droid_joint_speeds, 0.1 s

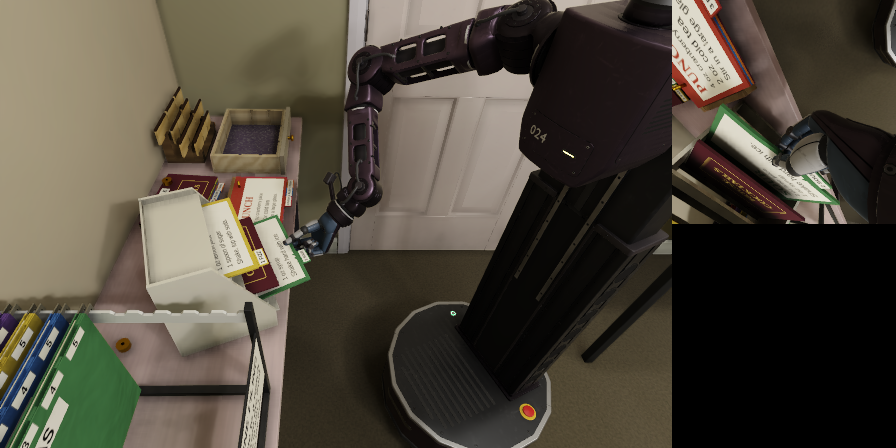R joints 54 53 -107 104 -15 -52 -71, 504 -221 833, 100 3 -2, -2 0 -100, 0, tips 13 35 104, 21 45 105, 5 45 105, -8 34 52, -18 33 47. Torso joints 721. Base. Camera 662 337 1466, -31 -64 -70, -91 41 3

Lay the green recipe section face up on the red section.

[-0.40, 0.31, -0.04, 0.55, -0.58, -0.41, 0.19, 1.00, 0.000, 0.000, 0.000, 0.000, 0.000, 0.000, 0.000, 0.000, 0.000, 0.000, 0.000, 0.000, 0.000, 0.000, 0.000, 0.000, 0.000, 0.000, 0.00]
